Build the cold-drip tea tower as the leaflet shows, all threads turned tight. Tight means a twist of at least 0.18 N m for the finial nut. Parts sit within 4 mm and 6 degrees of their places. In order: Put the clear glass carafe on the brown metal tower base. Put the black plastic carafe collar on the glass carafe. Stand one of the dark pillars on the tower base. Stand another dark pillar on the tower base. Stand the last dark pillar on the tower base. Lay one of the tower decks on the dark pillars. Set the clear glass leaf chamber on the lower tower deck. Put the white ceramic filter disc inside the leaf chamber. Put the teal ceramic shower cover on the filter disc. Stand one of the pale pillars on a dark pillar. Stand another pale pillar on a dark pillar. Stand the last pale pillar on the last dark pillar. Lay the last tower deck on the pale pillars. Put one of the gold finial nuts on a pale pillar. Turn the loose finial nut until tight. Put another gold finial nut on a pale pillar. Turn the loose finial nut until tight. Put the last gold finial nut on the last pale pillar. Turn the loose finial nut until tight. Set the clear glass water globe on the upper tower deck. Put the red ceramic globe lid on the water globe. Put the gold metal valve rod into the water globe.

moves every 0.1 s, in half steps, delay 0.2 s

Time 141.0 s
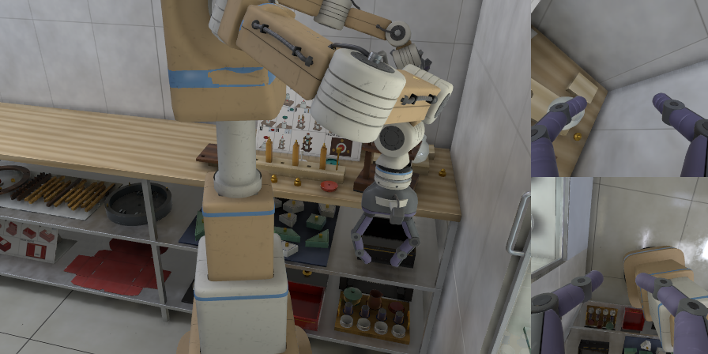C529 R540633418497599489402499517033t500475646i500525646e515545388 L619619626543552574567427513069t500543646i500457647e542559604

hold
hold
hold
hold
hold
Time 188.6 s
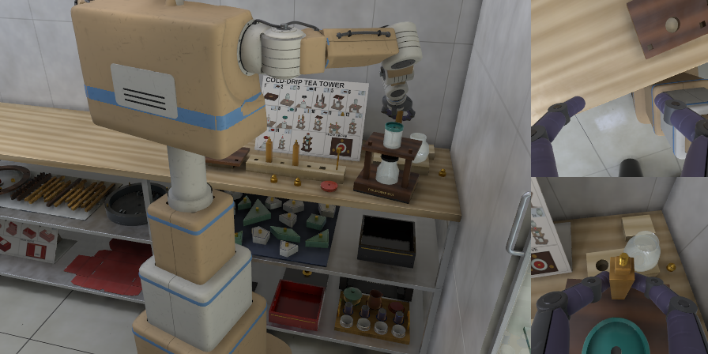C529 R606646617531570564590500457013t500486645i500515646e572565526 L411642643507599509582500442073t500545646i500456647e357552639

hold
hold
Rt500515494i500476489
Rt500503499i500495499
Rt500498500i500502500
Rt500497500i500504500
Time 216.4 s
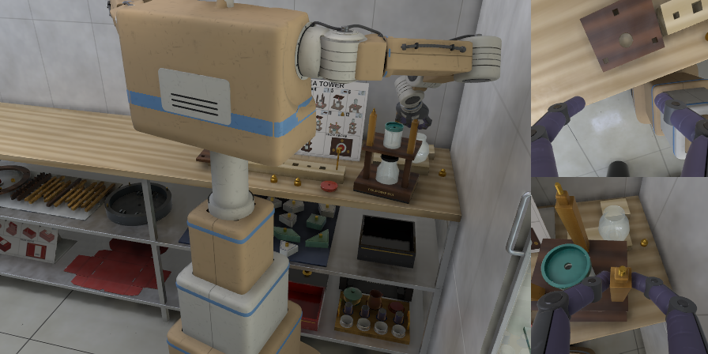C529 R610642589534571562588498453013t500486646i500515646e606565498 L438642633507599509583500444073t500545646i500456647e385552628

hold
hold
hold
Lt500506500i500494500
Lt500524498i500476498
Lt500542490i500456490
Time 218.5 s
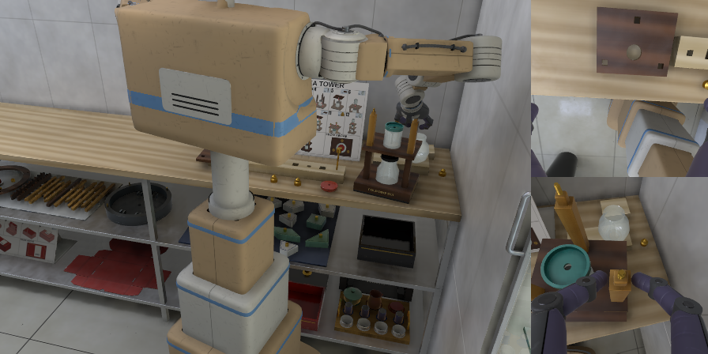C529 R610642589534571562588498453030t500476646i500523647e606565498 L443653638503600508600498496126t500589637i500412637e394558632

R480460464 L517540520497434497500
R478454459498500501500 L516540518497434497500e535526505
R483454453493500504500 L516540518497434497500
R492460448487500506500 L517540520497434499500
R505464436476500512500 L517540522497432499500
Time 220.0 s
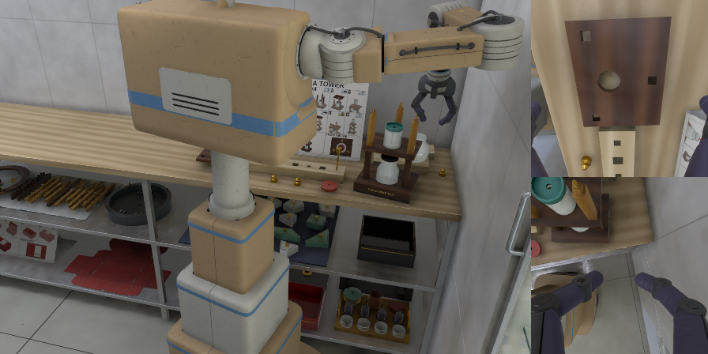C529 R611622555517594530588499453033t500475646i500524647e605552482 L454678650500600500525500597126t500588637i500412638e413578632

hold
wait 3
L497524499i500501501
L497550499t500497502i500507504
L499564496501500497500t500498502i500503502
L499564498t500497502i500506503
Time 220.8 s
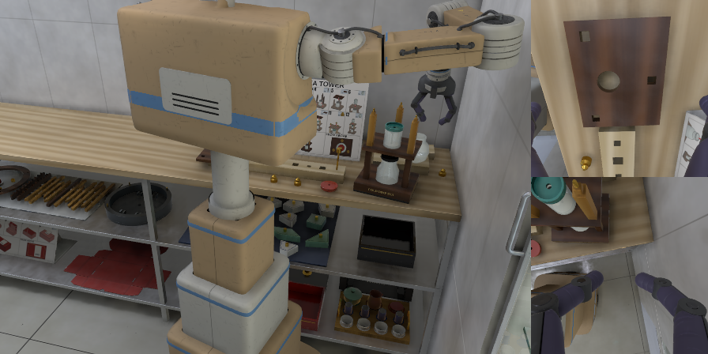C529 R610622555517594530588499453033t500475646i500524647e605552482 L454682650499600500525500597126t500588637i500413638e415581631

L497556499t500499501i500499500
L497542499
L497522499
hold
hold
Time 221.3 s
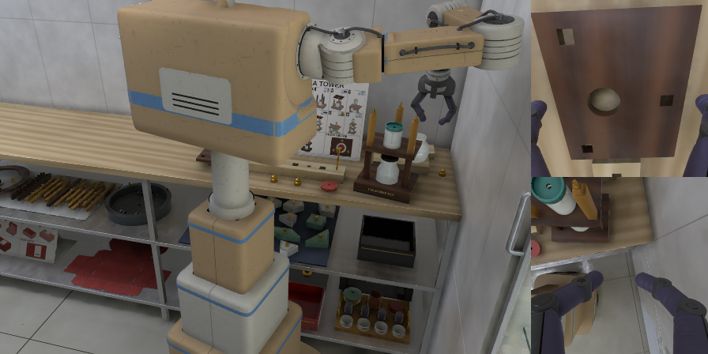C529 R610622555517594530588499453033t500475646i500524647e605552482 L454696650500600500525500597126t500585640i500416640e419589628

hold
Lt500495503i500506504
hold
Lt500495503i500507504
Lt500497502i500507504
Lt500498502i500507503
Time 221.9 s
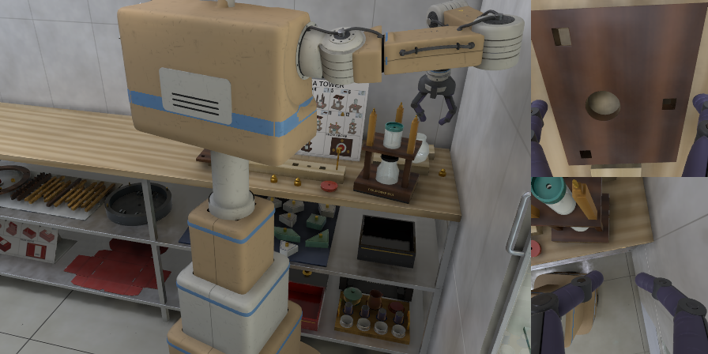C529 R610622555517594530588499453033t500475646i500524647e605552482 L454696650501600500525499597126t500581642i500419643e419589628

Lt500497502i500506502
Lt500496502i500501500
Lt500499500
Lt500490503i500517505
Lt500479506i500537508
Lt500470507i500551506
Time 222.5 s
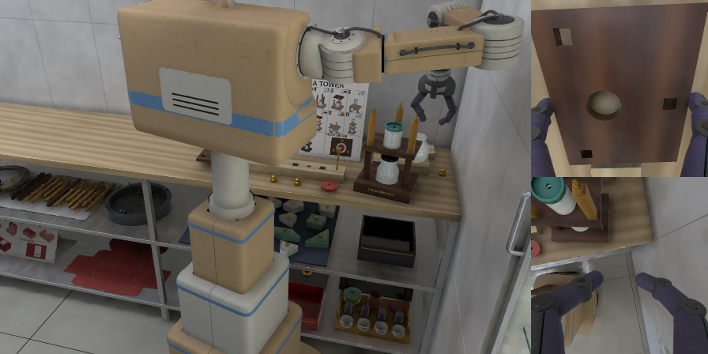C529 R610622555517594530588499453033t500475646i500524647e605552482 L454696650501600500525499597126t500577644i500425646e419589628

Lt500470507
R485490492498500501500e498486507 L497488499t500465508i500551503
R465476484493500504500e495470512 L497468499
R439462473486500509500e493452517 L497450499500498500500
R421452464480500511500e489438525 L495444497500496500500
R412446461478500511500e481424527 L494436500500490500500
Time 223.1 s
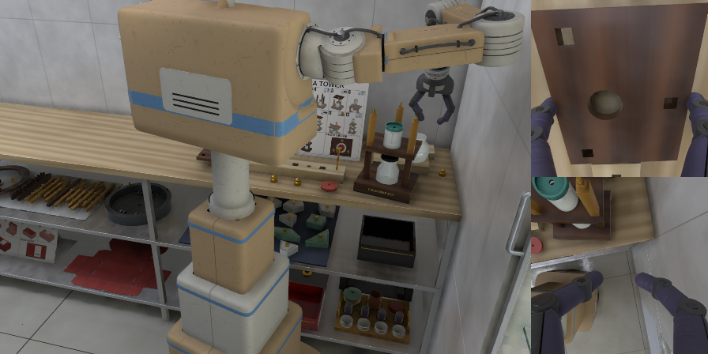C529 R606620553515595527588500453033t500475646i500524647e605547483 L454693650501600501525499597126t500577645i500429647e416586629

R411446457477500514500e472416526 L489428504500482500500
R415448458477500514500e469418520 L485418505498472501500
R418450461477500514500e469432522 L481406506498466501500
R430458466480500511500e475452521 L481396506498462501500
R448470475486500509500e484470516 L478394505500462500500e471440507
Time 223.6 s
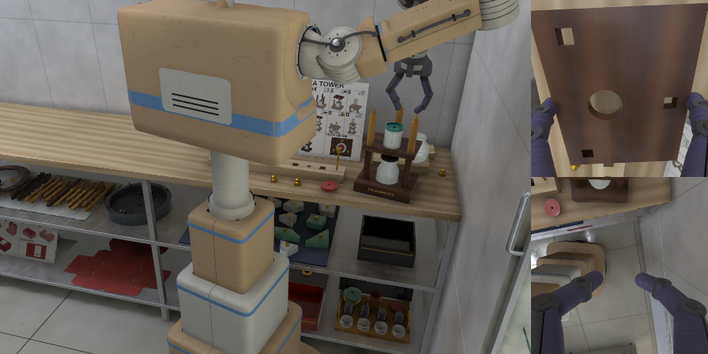C529 R584607542505599509588500453033t500475646i500524647e598528487 L452674651500600501509499600126t500577645i500429647e408575632

R468480485492500507500 L481394506500462500500e478426505
R485490492 L481394506498462501500e484418501
L481394506498462501500e486414496
R499498496 L481394506498462501500e489414491
L481396506498464501500e494416487
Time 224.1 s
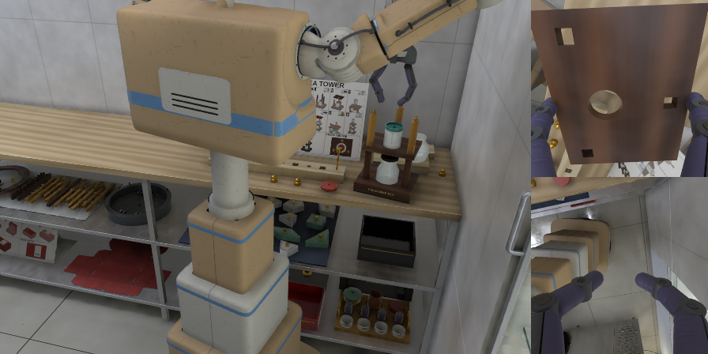C529 R575602538500600500588500453033t500475646i500524647e596524488 L447648653501600501475499597126t500577645i500429647e400556633

L482406504498466501500e495428485
L485418505500472500500e499436484
L488442502500480500500e504452486
L494462500500488500500e508468491
L497482499e510486497
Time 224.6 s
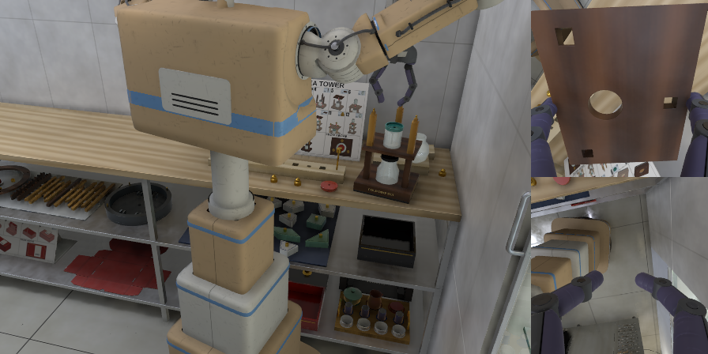C529 R575602538500600500588500453033t500475646i500524647e596523488 L443625655501600501448500586126t500577645i500429647e397539629

hold
hold
L499496498500500500500
B500499497
B500497486
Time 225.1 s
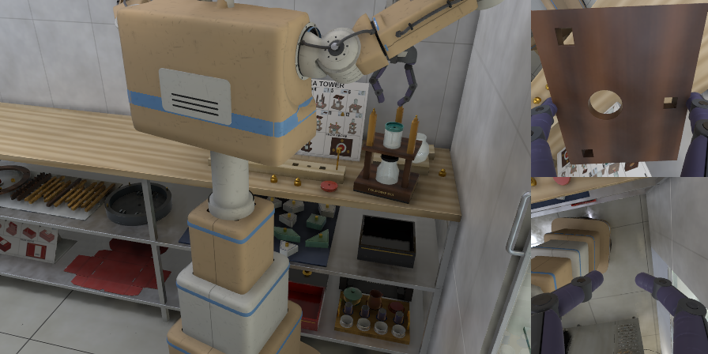C529 R575602538500600500588500453033t500475646i500524647e596523488 L442622655500600501445500583126t500577645i500429647e398537628

B499493472
B499489457
L502494493501500502500 B498486445
B498485435
L500496496 B497483428
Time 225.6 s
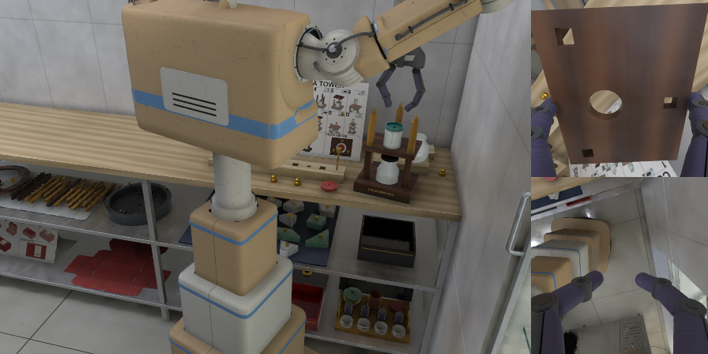C529 R579602523500600500582500443033t500475646i500524647e595524471 L461622655500600500455500589126t500577645i500429647e414537633

B497482425
B497481424
B498482428
B498484436
B498487445
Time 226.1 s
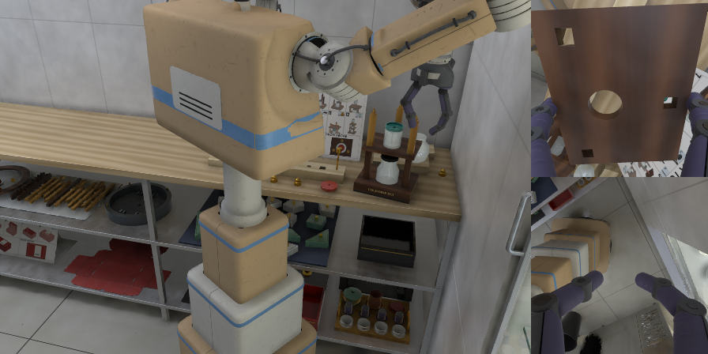C529 R583602488500600501565500424033t500475646i500524647e584524434 L504622646500600500480500598126t500577645i500429647e452537638

B499490458
B500494473
B500497486
B501499490
B505500481
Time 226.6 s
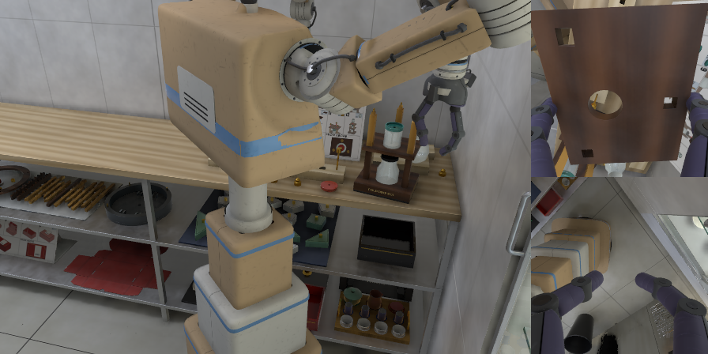C529 R581602470500600501554501416033t500475646i500524647e575523417 L524622638500600501493499600126t500577645i500429647e472537636

R499498499 B509501466
B513501452
B515501440
B518501431
B519501428
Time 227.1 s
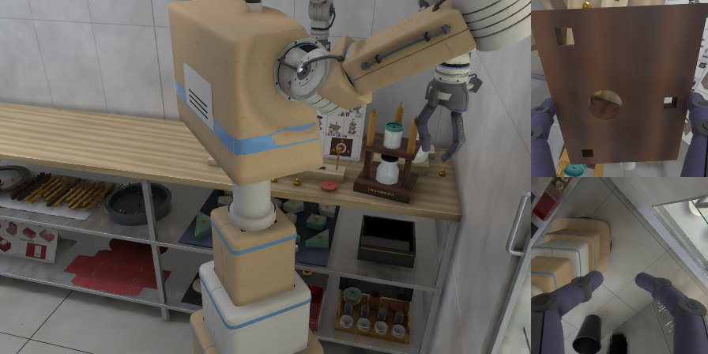C529 R579602460500600500541500409033t500475646i500524647e566523408 L546622634500600500507500600126t500577645i500429647e495537639

B519501426
B518501427
B517501432
B515500441
B512500454
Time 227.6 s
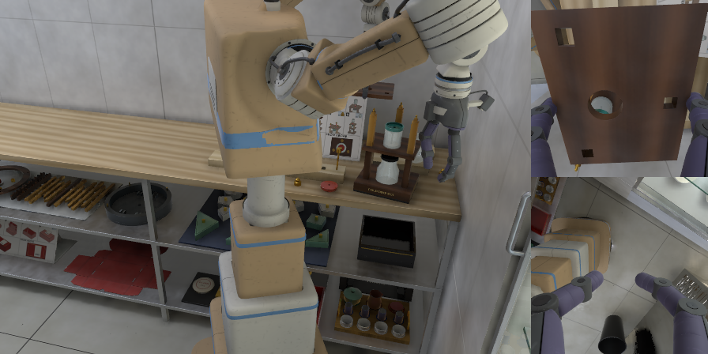C529 R572602441500600500517500401033t500475646i500524647e545524394 L584622618500600500533500595126t500577645i500429647e536537636

B508501468
B504501485
hold
hold
hold
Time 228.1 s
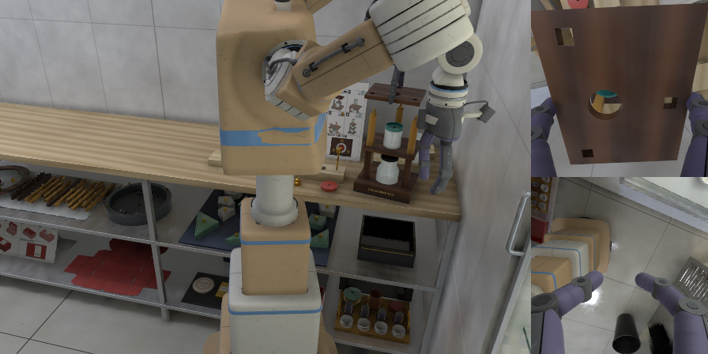C529 R568602434500600500507500400033t500475646i500524647e536524390 L598622609500600500542499591126t500577645i500429647e551537632

hold
L510506486500504498500
L516514477502506499500
L513524481502506499500
L504524493
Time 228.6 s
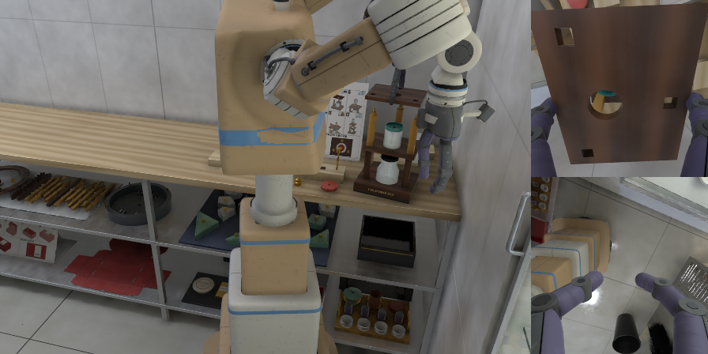C529 R568602434500600500507500400033t500475646i500524647e537523390 L600624607501600501544499590126t500577645i500429647e554537630

L498516500
hold
hold
hold
hold
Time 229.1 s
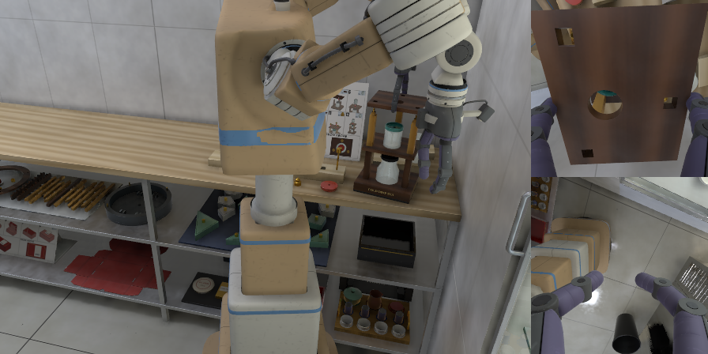C529 R568602434500600500507500400033t500475646i500524647e537523390 L601628606501600501545498589126t500577645i500429647e555539630

L498498500
L496500499
L496502499
L496506499498500500500
L496508499
L498508500
